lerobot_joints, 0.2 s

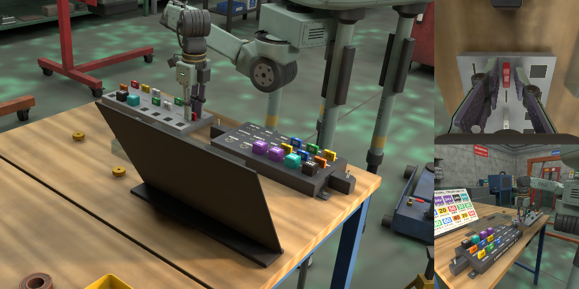R joints 66 103 -61 136 120 -99 -35, 510 32 905, 0 0 -100, 93 37 0, 21. Torso joints 560. Base. Camera 1104 1175 1487, -45 -76 -47, -87 49 5
{"j1.pos": 65.6, "j2.pos": 102.8, "j3.pos": -61.3, "j4.pos": 136.2, "j5.pos": 119.9, "j6.pos": -99.4, "j7.pos": -35.3, "grip.pos": 17, "t1.pos": 559.6, "forward.pos": 0.0, "left.pos": 0.0, "turn_left.pos": 0.0}

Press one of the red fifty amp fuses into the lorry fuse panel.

{"j1.pos": 65.6, "j2.pos": 102.8, "j3.pos": -61.3, "j4.pos": 136.2, "j5.pos": 119.9, "j6.pos": -99.4, "j7.pos": -35.3, "grip.pos": 0, "t1.pos": 559.6, "forward.pos": 0.0, "left.pos": -0.1, "turn_left.pos": 0.0}
